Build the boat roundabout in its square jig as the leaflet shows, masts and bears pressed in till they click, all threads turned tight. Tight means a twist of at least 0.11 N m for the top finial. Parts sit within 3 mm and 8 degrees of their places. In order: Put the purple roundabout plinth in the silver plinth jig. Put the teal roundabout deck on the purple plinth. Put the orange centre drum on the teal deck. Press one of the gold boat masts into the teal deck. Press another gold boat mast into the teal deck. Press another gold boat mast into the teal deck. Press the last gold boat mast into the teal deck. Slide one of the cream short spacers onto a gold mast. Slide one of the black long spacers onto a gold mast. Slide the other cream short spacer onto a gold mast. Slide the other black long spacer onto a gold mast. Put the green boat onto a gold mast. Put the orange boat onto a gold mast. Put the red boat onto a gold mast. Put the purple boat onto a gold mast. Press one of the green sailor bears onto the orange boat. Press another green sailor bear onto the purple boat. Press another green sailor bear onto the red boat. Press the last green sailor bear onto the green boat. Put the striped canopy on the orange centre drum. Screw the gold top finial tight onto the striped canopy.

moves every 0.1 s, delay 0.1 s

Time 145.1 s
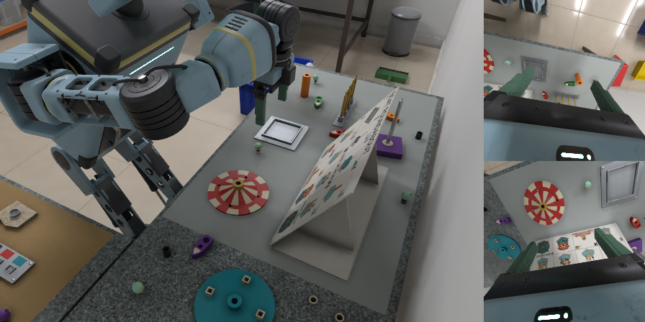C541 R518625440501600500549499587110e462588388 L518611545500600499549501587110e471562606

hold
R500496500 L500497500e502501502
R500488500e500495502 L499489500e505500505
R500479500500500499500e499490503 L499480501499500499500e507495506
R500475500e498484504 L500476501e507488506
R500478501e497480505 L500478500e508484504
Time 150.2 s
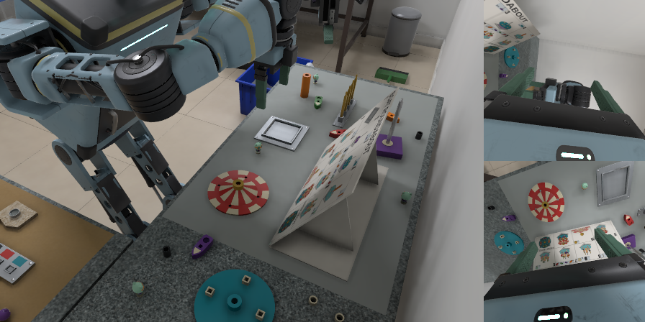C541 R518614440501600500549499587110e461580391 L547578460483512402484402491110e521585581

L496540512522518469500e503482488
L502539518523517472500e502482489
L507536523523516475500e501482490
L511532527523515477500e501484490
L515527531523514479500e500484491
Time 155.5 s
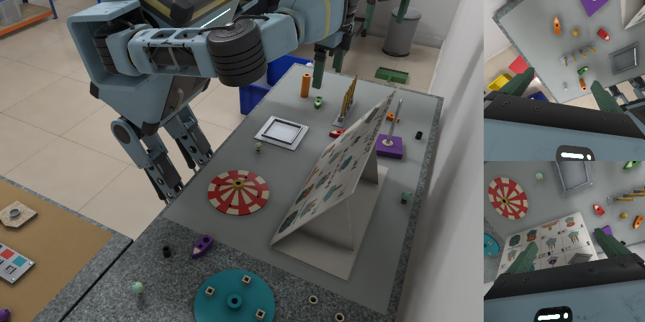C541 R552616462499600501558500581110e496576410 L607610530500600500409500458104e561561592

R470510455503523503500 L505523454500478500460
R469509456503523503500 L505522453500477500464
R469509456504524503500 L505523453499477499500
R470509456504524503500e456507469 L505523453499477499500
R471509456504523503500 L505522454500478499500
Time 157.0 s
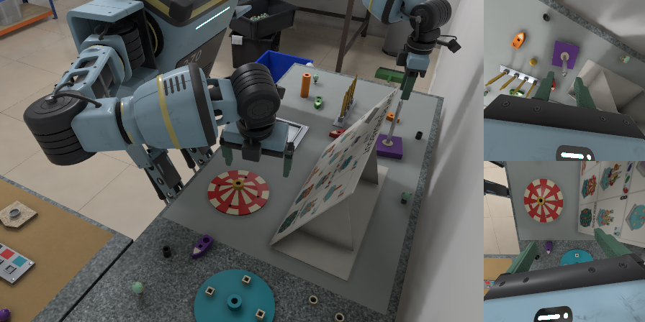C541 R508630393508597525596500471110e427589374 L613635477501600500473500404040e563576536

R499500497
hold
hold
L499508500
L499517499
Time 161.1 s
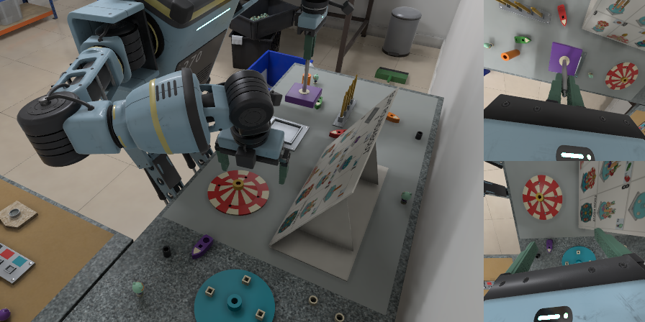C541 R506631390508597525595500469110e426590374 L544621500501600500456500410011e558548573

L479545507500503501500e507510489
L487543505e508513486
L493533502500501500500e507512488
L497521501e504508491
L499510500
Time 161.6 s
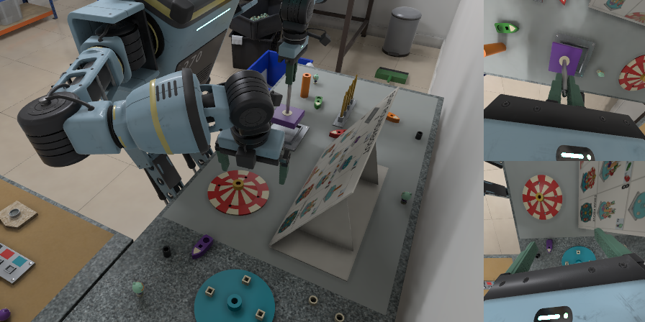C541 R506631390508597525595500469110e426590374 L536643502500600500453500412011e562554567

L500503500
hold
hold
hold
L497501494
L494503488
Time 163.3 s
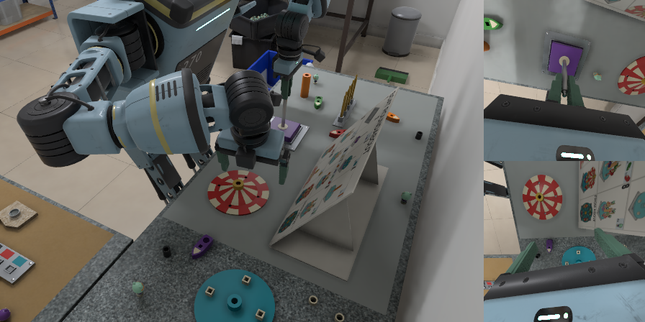C541 R506631390508597525595500469110e426590374 L533651497500600500454500411011e563558557

R498505494501501499500
R497510488502503499500 L500499500
R494517480506507498500 L500493499
R493523472509510496460 L500485499
R491528465511512495460 L500474500
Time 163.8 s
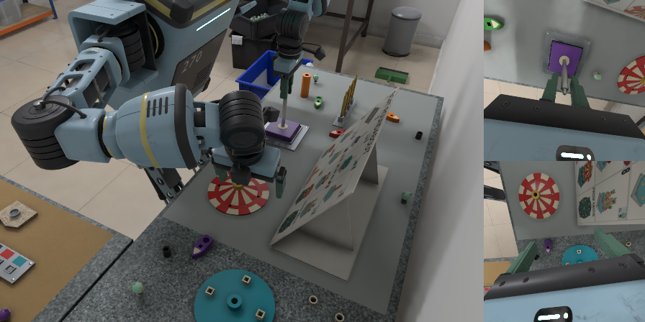C541 R505636384512595530593500463110e423592374 L533649497500600500454500411024e563558557

R491530462512513494460 L501464500e492482514
R491531461512514493461 L502456501e490479517
R491532460511515492500 L505452503500501500500e490481521
R491533460511515491500 L515455508499509499500
R491534461510514491500 L526462514499519497500
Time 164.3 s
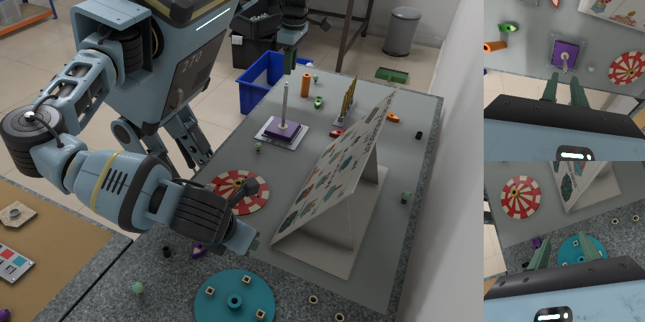C541 R500653363533583545580500441054e415597375 L534627498501600499452500412024e559549566

R494533465509513491500 L536472519497526496500
R495532471508512492500 L542482522496531496500
R497526481505508495500 L545489524496533496500
R499519490502504497500 L544490524496533496500
R500510496 L544490524495533497500e498523539
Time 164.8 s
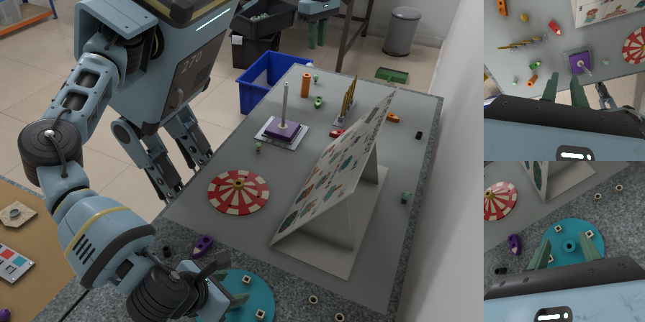C541 R497669348552571548567500426054e417605375 L555615508505599491414499448024e560555588

L544490524495533498500e496521535
L543491524494534499500e496522530
L542491523494533499500e496518523
L539492522495531499500
L534491520495527500500
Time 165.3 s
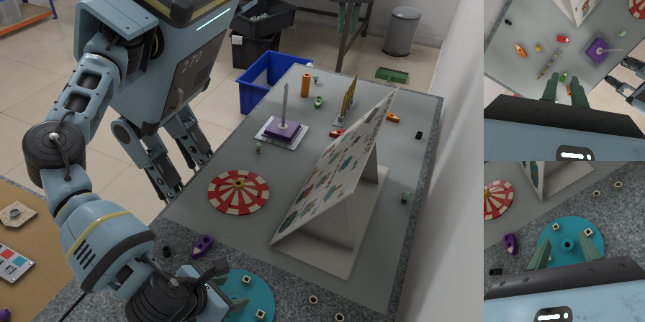C541 R497671347553571547567499426054e418606375 L578610521498598478400499506024e558567606

L525494515497518500500
L516496510499510500500
L508498504
hold
hold
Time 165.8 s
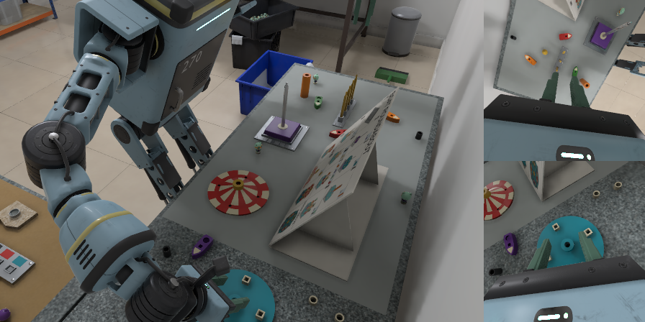C541 R497671347553571547567499426054e418606375 L588607527492597475405499530024e558570608

hold
R500506501
R501513501
R501519500499501501500
R501521500
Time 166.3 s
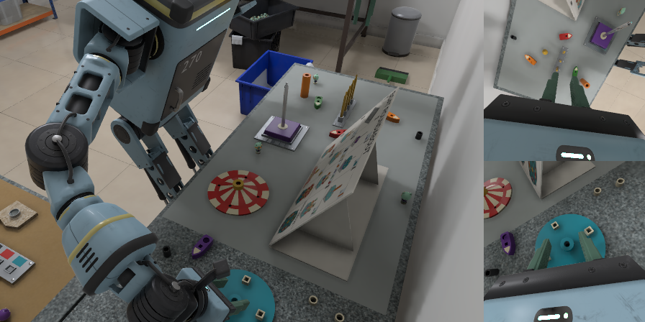C541 R497674347553571547567499426054e419607375 L588607527492597476405500530024e558570608

R500518500
R500513500
R500506500e503500500
Re502498499
hold
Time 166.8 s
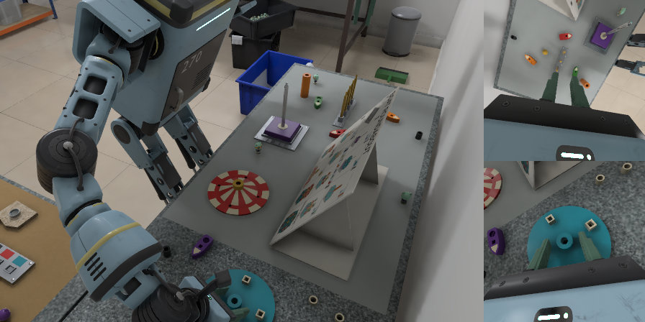C541 R497681348553571546566499425054e422610375 L588607527492597476404500530024e558570608

R500500500500500500460
R500500500500500500460
R500500500500500500460
R500500500500500500460
hold
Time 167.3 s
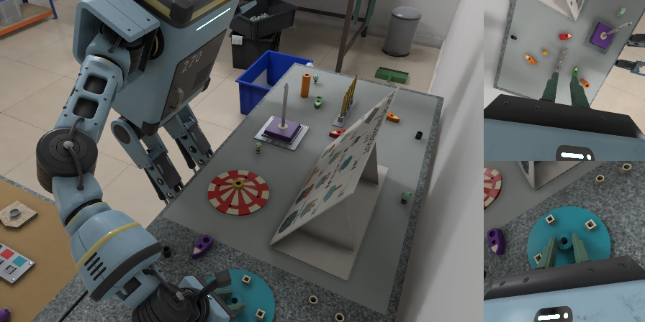C541 R497681347553571546566499425029e422610375 L588607527492597476404500530024e558570608

hold
R500499500
R500493500
R500484500
R500471502
R501461505
R503455512
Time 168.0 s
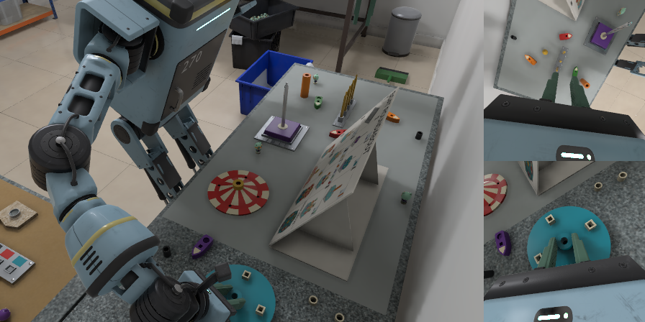C541 R497674348553571546566499425029e419607375 L588607527492597476404500530024e558570608

R505453520
R507457529
R509463537
R512472544501500500500
R513480548
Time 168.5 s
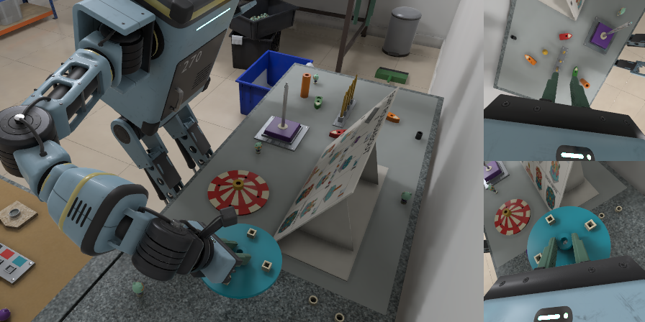C541 R500652360553572546566499425029e407598376 L588607527492597476404500530024e558570608

R513486551
R512489551
R513490552
R513491552500501500500
R513491552
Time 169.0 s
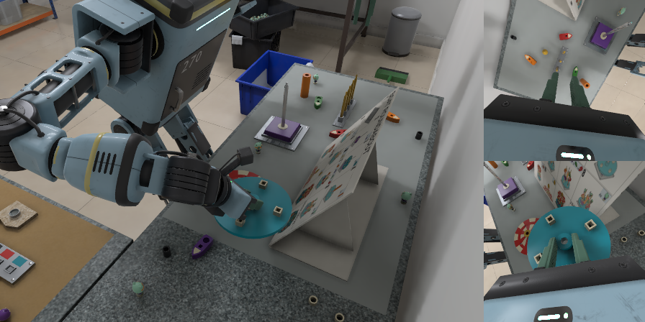C541 R507644387553571546566499425029e403596378 L588607527492597476404500530024e558570608

R513491552
R513491551501500500500e515498495
R513491552
R513490551
R513491552500501500500
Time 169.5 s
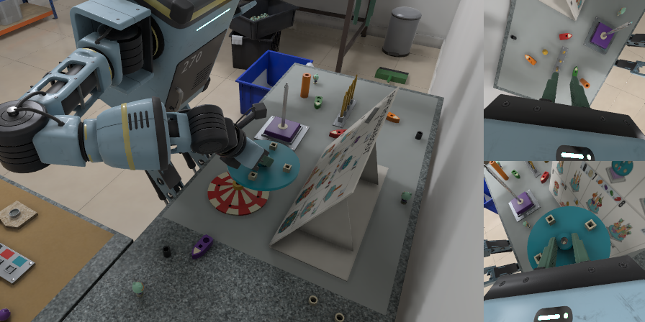C541 R514639415554571546565499424029e409596376 L588607527492597476404500530024e558570608

R514491552
R513491552
R513491551e546497498
R513491551
R513491551
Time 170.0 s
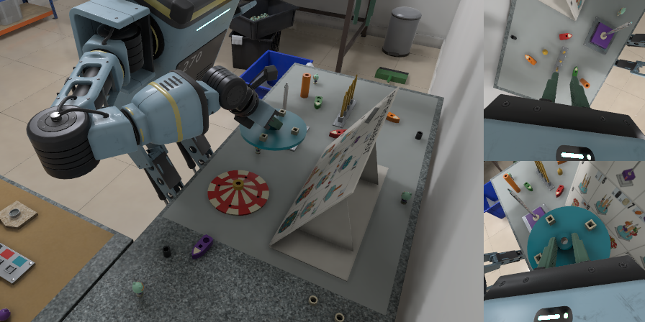C541 R521634444554571545565499424029e429596373 L588607527492597476404500530024e558570608

R513491551501501500500
R513491551e560496515
R514491552500501500500e562494519
R514492552e562495526
R513494551e559498532
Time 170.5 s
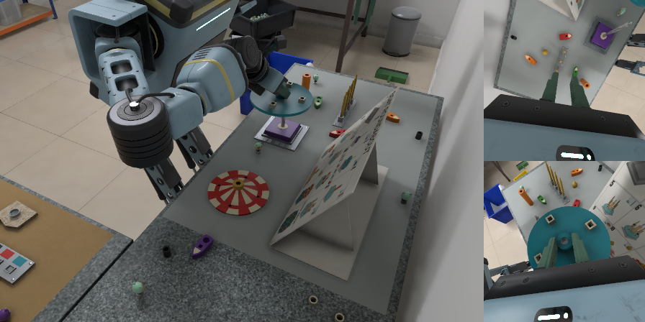C541 R528629472554571545564500423029e461594380 L588607527492597476404500530024e558570608

R512497548e552500533
R511502543e543503531
R507506530e528505524
R504510517e515507514
R501508506
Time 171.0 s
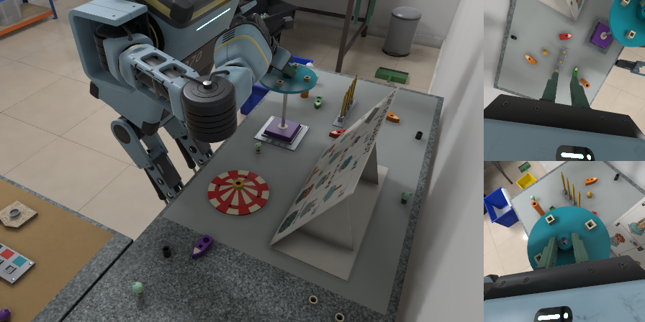C541 R534629495554571545564500423029e486595396 L588607527492597476404500530024e558570608

hold
hold
hold
hold
R500503501500501500500
R499506503
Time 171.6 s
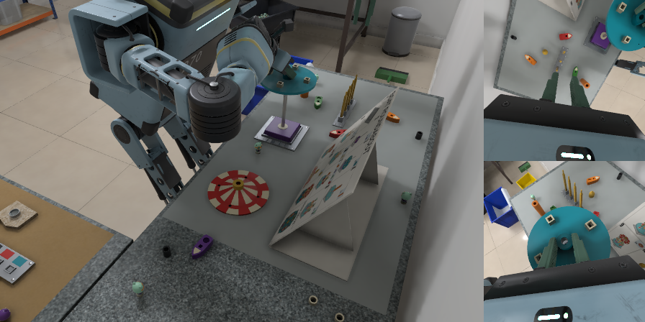C541 R534631497554571545564500423029e487596397 L588607527492597476404500530024e558570608

R499508503
R499509501
R500510500
R500511499
R500515500
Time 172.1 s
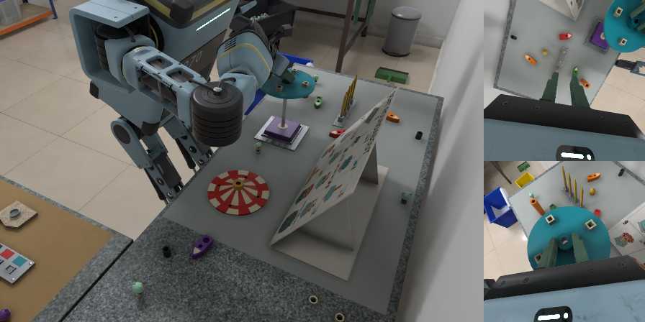C541 R534636498555571545563500423029e488600398 L588607527492597476404500530024e558570608

R499522500
R500528501e498518501
R500532500e496519501
R499533500e495522501
R499533500e494524502
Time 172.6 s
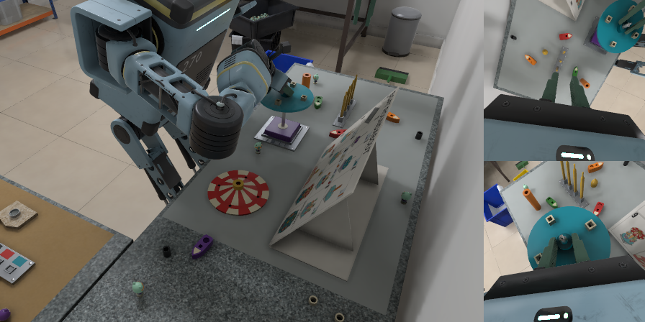C541 R534648498555571544563500423029e487609398 L588607527492597476404500530024e558570608

R499534500e494524502
R499533500e493522503
R499533501e493521503
R499530501
R499522501
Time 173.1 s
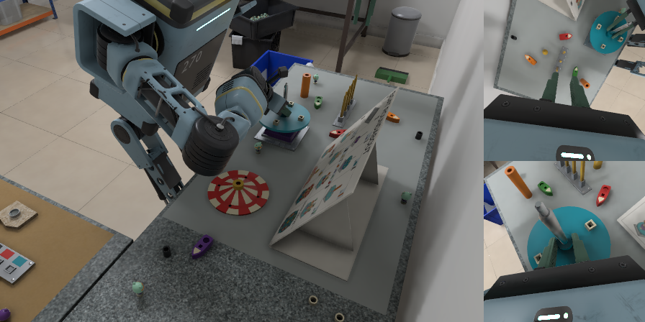C541 R534666498555571544563499422029e483621399 L588607527492597476404500530024e558570608

R499513501
R499506501
hold
hold
R499499502500500501513
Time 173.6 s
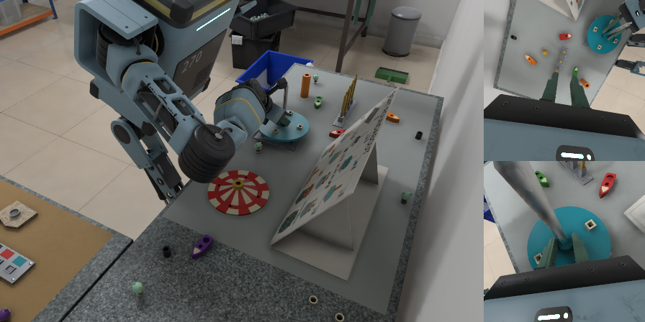C541 R534673497555571544563500422029e481626400 L588607527492597476404500530024e558570608

hold
R500499500
hold
R500499499 L500501500500501500500
R500493498 L496506503500505500500
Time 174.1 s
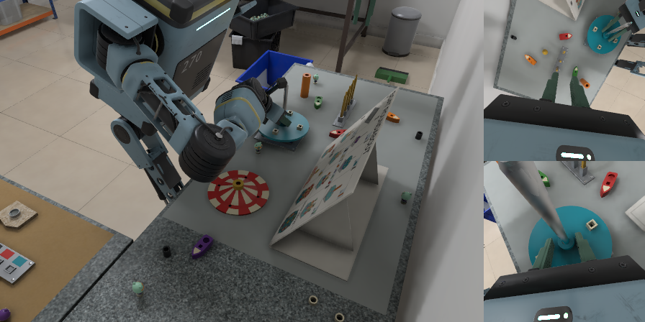C541 R534673498554571544563500422042e481625400 L588607527492597476404500530024e558570608

R499487495 L491512507500511500500
R494483485499498501500e495478485 L487518510500520500500
R488482473498495503500 L485522512500528500530
R484479463496492505500 L483524513500534500500
R481478458494490507500e476449470 L481526515500536501500e498510507
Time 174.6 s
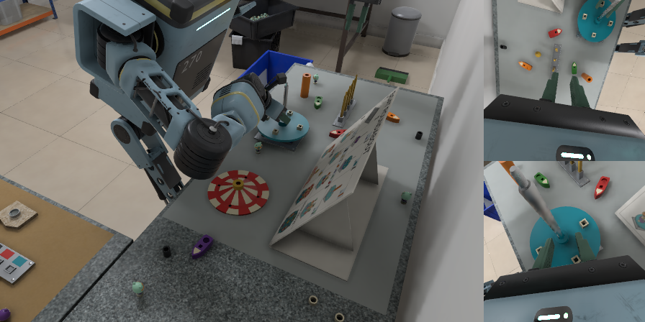C541 R531666491552573545566500424042e479617394 L583614531486597479417500555025e557575611

R481476456493490507500e472445473 L481526516500537501500
R480476456493490507500e467449477 L481526516500538500500
R480475455493489506500e462456481 L482526516500538500500
R481476455493489506500e460466484 L482527516500537500500
R481476455493489506500e459474487 L483526516500537500500
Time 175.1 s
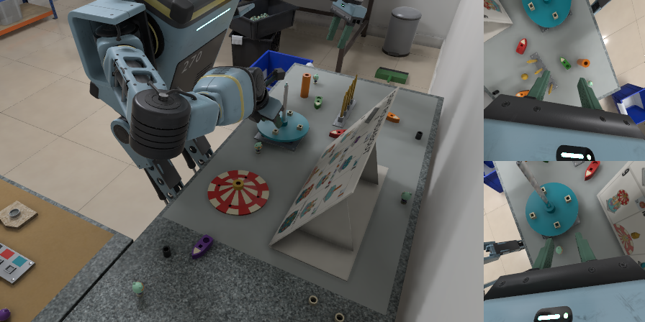C541 R521654468535583543578499438042e462591380 L573628539475597492471500596054e556580614

R480476455493489506500 L483527516500537500500
R480475455492489506500 L484527515500538500500
R481475454492489505500 L484527515501538500500
R481476454491489505500 L485527515501537500500
R481476453491489505500 L486527514500537501500
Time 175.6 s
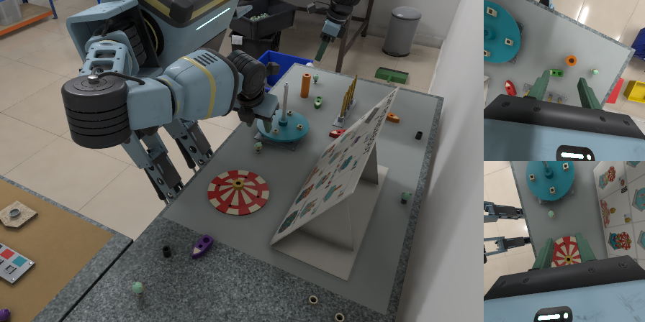C541 R511640444519591536589500454042e441582375 L564643548477597510539500592054e556585616

R481475453491488504500e474493501 L488527513500535501500
R481475453491489504500e476492501 L490526511500531500500
R481476453491489504500e478494501 L493523507500522500500
R482475453491489503500 L496518504500513500500
R483475452490489502500 L498510501
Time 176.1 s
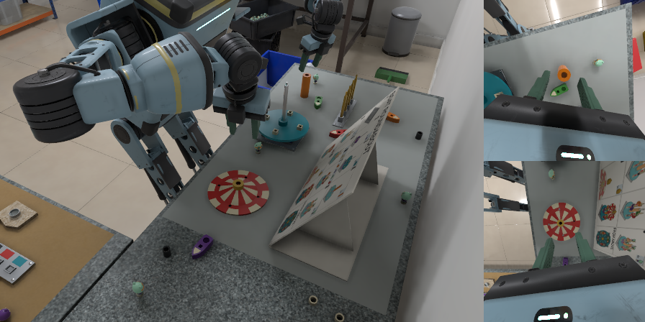C541 R501627419507597524596500473042e426579375 L558657554486597522584500555054e556590617

R482476452490489503500
R482475452490489502500
R482475452490490502500
R484476455491491501500
R486479460493493501500e491498502
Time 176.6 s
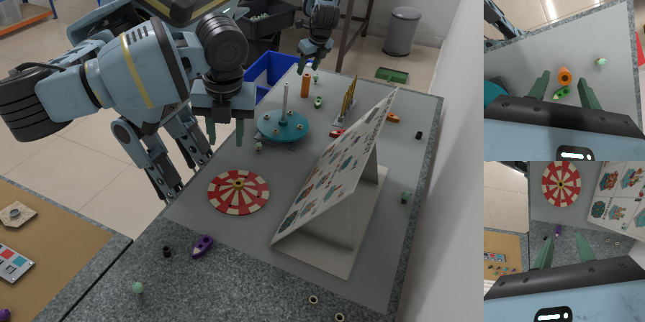C541 R491614394501600508600499492042e417579375 L557660554487597522586500551054e556591617

R489484470495495501500e493496502
R493489480
R496495490
R499499497
hold
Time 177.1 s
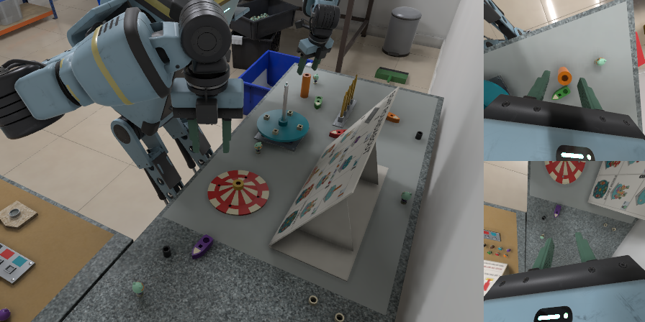C541 R486606380500600501600500500042e414579376 L557660554487597522586500551054e556591617

hold
L501506501
L502511502
L501517501
L500519500e503503496
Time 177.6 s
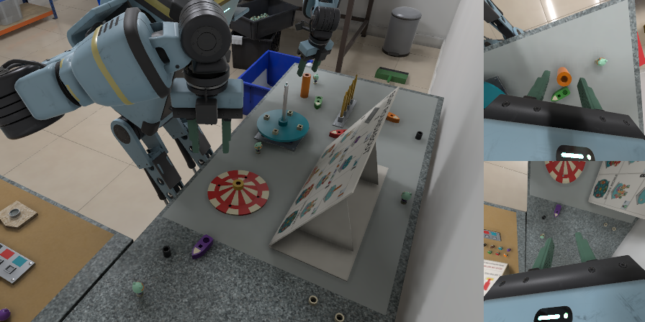C541 R486606380500600500600500500042e414578376 L558662555487597522586500551054e556592617

L500516500
L500510500
L500506501
hold
L500500500
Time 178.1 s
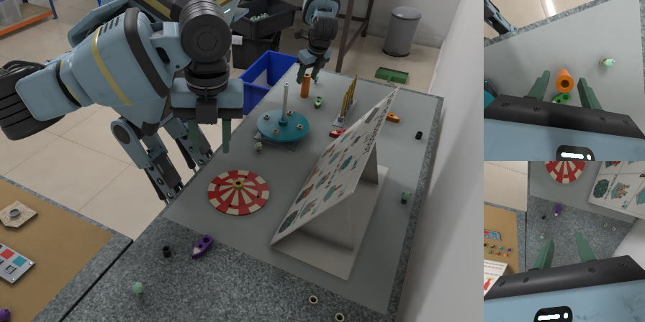C541 R486606380500600500600500500042e414579376 L558669555487597522586500551054e557594616

L500499499500500500460
L500499500500500500460
L500500500500500500460
L500500500500500500461
hold
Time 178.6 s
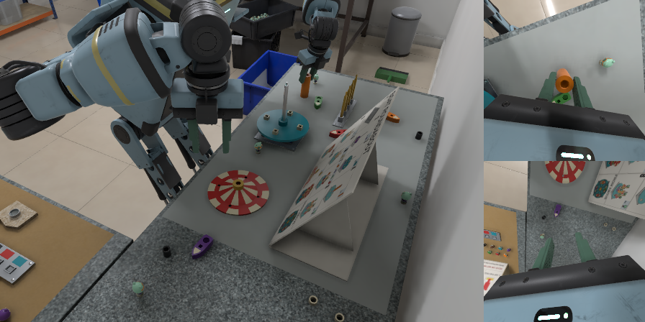C541 R486606380500600500600500500042e414579376 L558669555487597522586500551029e557594616

hold
L500499500
L499493499
L498486496
L494480487
L490476477
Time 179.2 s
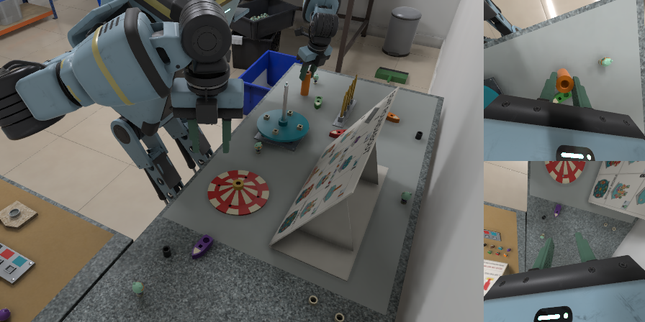C541 R486606380500600500600500500042e414579376 L557665553487597522586500551028e557593616

L487471468
L484467463e517482467
L483465462500499500500e516480464
L483465462e514480463
L483466463500499501500e511481462
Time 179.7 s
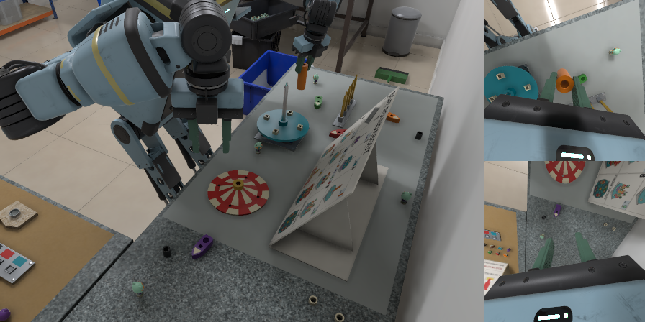C541 R486606380500600500600500500042e414579376 L549649536487597522586499552028e565585601

L483464462e508478460
L483465462e506477462
L483466463500499500500e503479460
L483466462e499477460
L483467462499499500500
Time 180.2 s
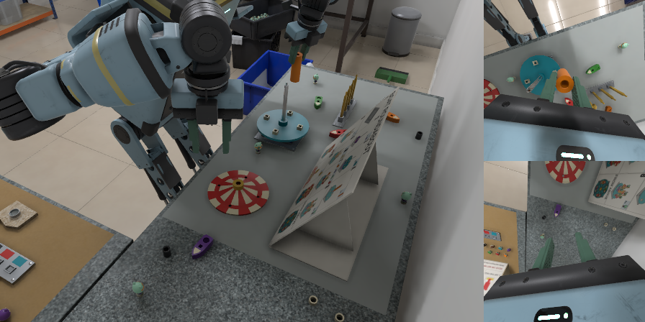C541 R486606380500600500600500500042e414579376 L540629515487597523585499553028e569574580

L483472463
L485477466
L489489475
L493500485e497497483
L497504493e498497493
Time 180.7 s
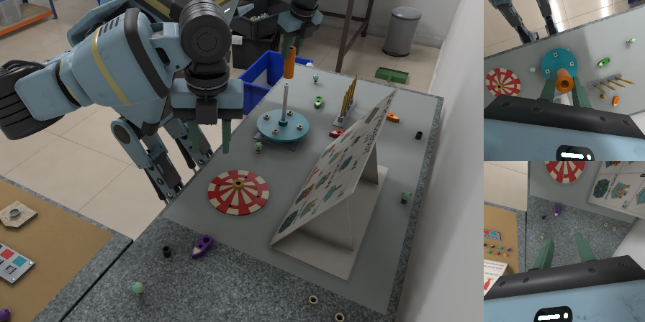C541 R486606380500600500600500500042e414579376 L532618499486597522585500553028e566565560

Le499499497
hold
hold
hold
hold
L500505501
